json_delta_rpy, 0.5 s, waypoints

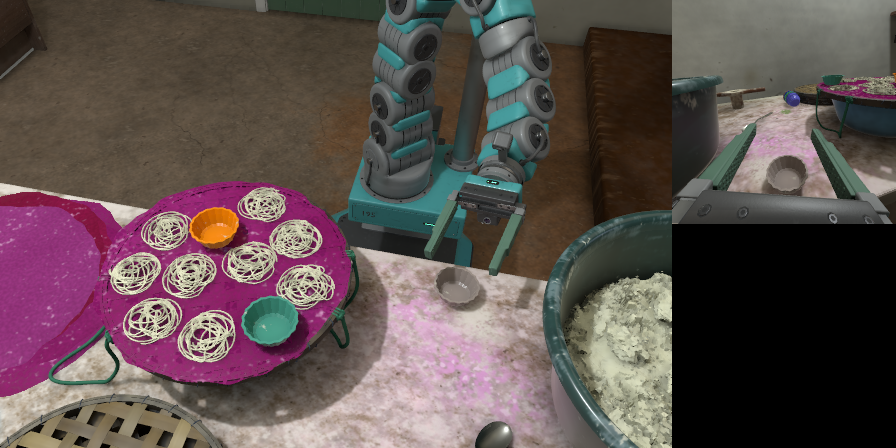R 580 167 90, 97 -24 -10, -25 -95 -17, 80. Camera 1105 136 703, -65 -18 -74, -25 97 -2

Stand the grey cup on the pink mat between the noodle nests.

{"arm": {"position": {"x": -8.2, "y": 1.8, "z": -13.1}, "rotation": {"roll": -2.8, "pitch": 25.3, "yaw": 3.4}}}
